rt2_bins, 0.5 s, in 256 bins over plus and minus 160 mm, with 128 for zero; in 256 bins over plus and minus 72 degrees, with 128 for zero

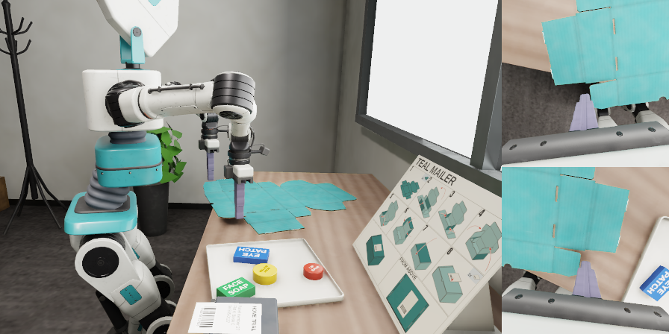R 352 -206 820, 0 0 -100, 0 -100 0, 0. L 351 215 820, 0 0 -100, 0 -100 0, 0. Base. Camera 57 -1207 1249, 30 92 -26, 95 -31 1

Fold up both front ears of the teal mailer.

0 129 141 125 128 128 128 255 128 115 126 128 128 128 254 128 128 128
